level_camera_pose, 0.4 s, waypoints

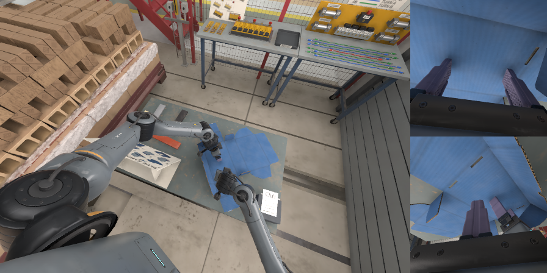R 103 785 191, 9 91 40, -96 -2 27, 0. L 76 875 348, 24 97 7, -29 0 96, 90. Base. Head 41 62. Camera 893, 0 88 47, 100 0 0
R526696298509591540404498527000 L519719337524597507471500596090 B500500500 E500500

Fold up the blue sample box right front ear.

R522694291518594528415501552000 L519721337525597507471501596090 E498500
